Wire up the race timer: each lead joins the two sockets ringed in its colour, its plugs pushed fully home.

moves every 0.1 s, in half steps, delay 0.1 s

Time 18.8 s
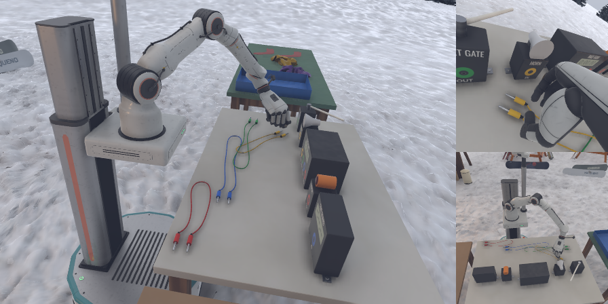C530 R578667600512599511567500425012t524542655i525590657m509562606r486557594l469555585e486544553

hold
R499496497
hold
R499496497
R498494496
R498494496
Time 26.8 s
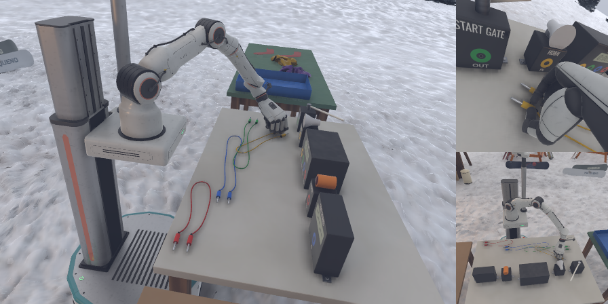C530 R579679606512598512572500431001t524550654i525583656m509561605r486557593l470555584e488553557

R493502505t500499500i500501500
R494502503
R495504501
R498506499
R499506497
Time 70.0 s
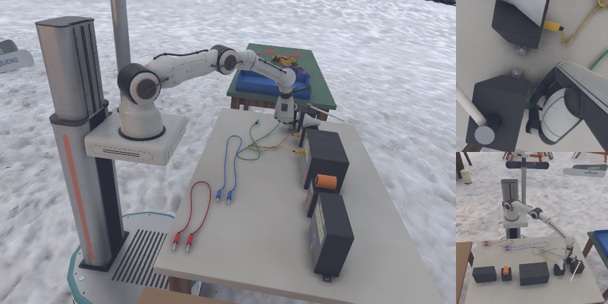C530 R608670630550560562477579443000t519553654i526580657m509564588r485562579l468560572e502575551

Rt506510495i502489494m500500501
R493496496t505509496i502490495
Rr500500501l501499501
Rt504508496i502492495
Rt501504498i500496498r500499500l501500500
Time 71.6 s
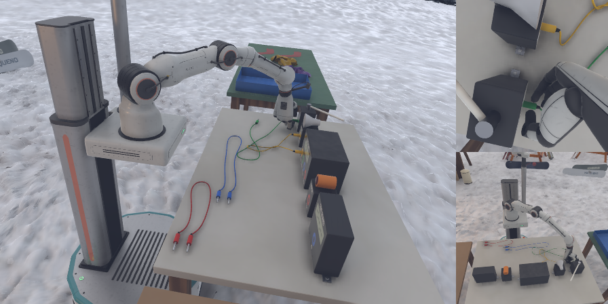C530 R607667630549560563477579443010t523545655i524590657m509561601r486558587l469557578e501570550

R436450507497494501500t501498500i500501500m500500503l501500502
R419464504492486502500l500500502
R427476502486474504500r500501502l500500502
R449488496480462507500l500500502
R465496493477456508500
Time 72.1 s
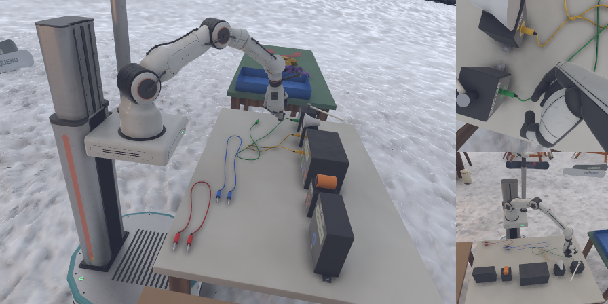C530 R590657631542564565483575437012t524543655i525591657m509561605r486556593l469557582e492550550

R469498494476454505500l501499501
R467498493476452502500l501499501
R466500492477452500500
R467500493476454498500
R468502491475456495500
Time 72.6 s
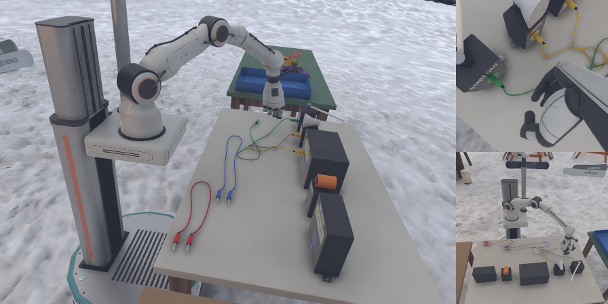C530 R579657629512579560513559420012t525543655i525591657m509561605r486557594l470556584e491550551

R468502491476456493500
R467502490477454492500
R467502490478454490500
R467502493479456488500
R467504493480456486500
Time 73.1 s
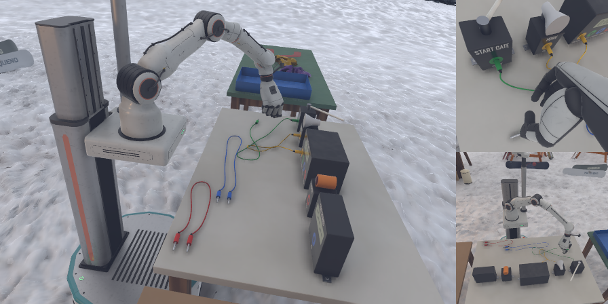C530 R570659626495590543552539424012t525543655i525591657m509562605r486557594l470556584e486545553

R466506492483456486500
R466508492484456484500
R467508493486456480500
R468510495489458480500
R470514496489460480500
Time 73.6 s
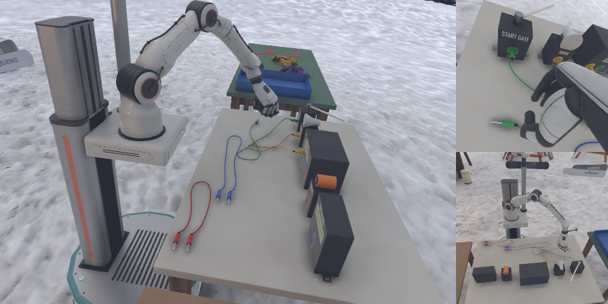C530 R561662623495597525585518450012t525543655i525591657m509562605r486557594l470556584e479537553

R472518500491464483500
R476522502495470485500
R480528507497478489500
R486534513499490495500
R495524509499498497500
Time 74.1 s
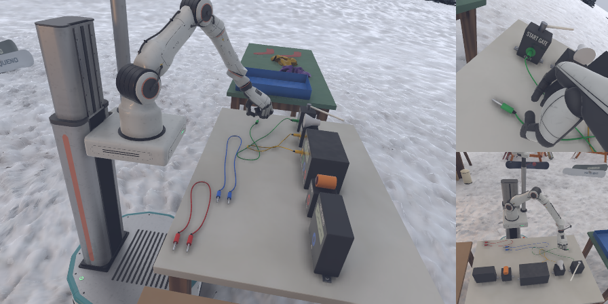C530 R555668623503599517598501479012t525543655i525591657m509562605r486557594l470556584e474534554

R499508502501500498500
hold
hold
R502502513500504500500t500502500i500498500
R506508526500506500500t500501500i500499500
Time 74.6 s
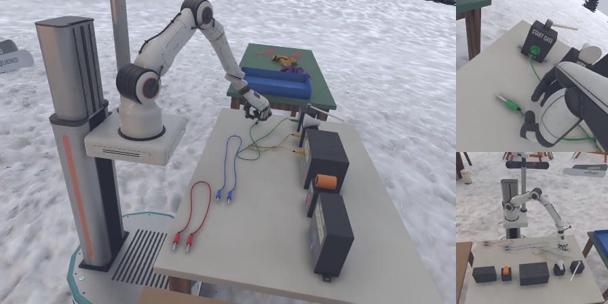C530 R554671624504598517598500480012t525543655i525591657m509562605r486557594l470556584e475536555

R505518531500510500500t500503499i500497499m500500499r500501499l500500499
R506524526500514500500t500501500m499500500r500501500l500500501
R505528519500510500500t500500499l500500501
R502528513t500502499i501497499m500500499r500500499l501500499
R500524504503502499500t500501500i500498500m500501501r500499500l501500500
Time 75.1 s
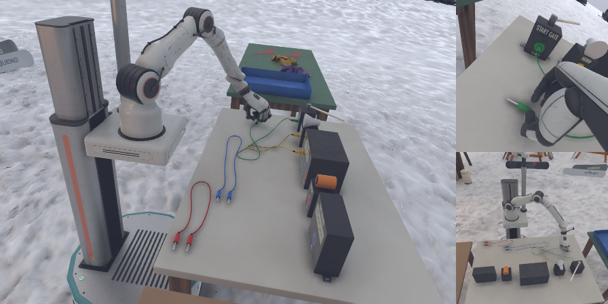C530 R556677631505599516596500471009t525545654i525588656m509561605r486557594l470556585e476546562

R499516502i500499500
R498508499t500503499i500497499m500500499r500500498l500500499
Rt500499500i500500501m500500501r500500501l500500501
Rt500502499i500497499m500500499r500501499l500500499
Rt500504499i501495498m500500496r500501496l500501497
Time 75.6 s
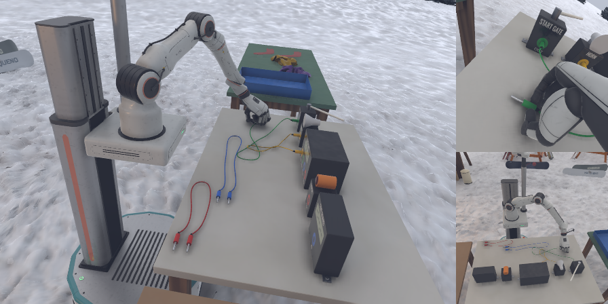C530 R556681632505598517595500470006t525547653i525586656m509561604r486557593l470556584e477549563

Rt501507498i501494497r500500496l501501496
Rt501509498i502492497m500500495r500500496l501501496
Rt501505499i501495499m500500496r500500496l501501497
R498500499t500502500i500498500m500500496r500500496l501501497
R498504499m500500496r500501496l500501497
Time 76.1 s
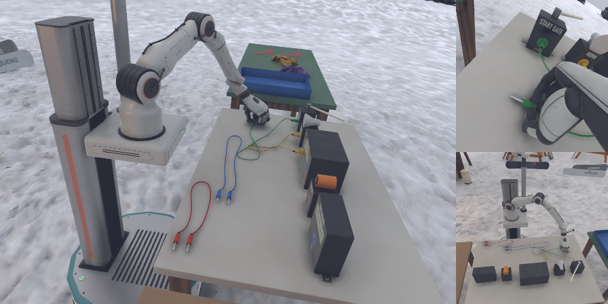C530 R556681632505598517595500470000t525551653i526582655m509562597r486557587l470557579e477549563

R498506499t500503499i500497499m500500496r500501496l500501497
Rt500504499i500496499m500500496r499501496l500501497
Rt501505498i501495498m500501496r499501496l500501497
R499504497t501506498i501494498m500501497l500501497
Rt501507497i501493497m500502498r500502498
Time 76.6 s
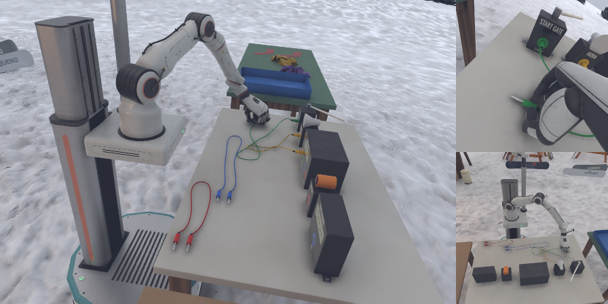C530 R556682633505598517595500470000t525551653i526582655m509562591r486559581l469559574e477549563

Rt501508497i501492497m500502498
Rm500501499r500502499
Rt501509497i502491497
R499500497
R498488496
R497470494
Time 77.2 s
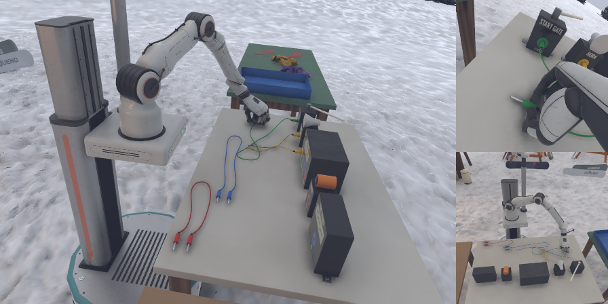C530 R556681632505598517595500470000t525551653i527581655m509564589r486561579l469559572e477549563

R500444484t501509497
R502426469500502500500t500505499i500495498m500500499r499501499
R502424441502514501500
R500430415502526504500
R501444394504540505500t501506498i501494497
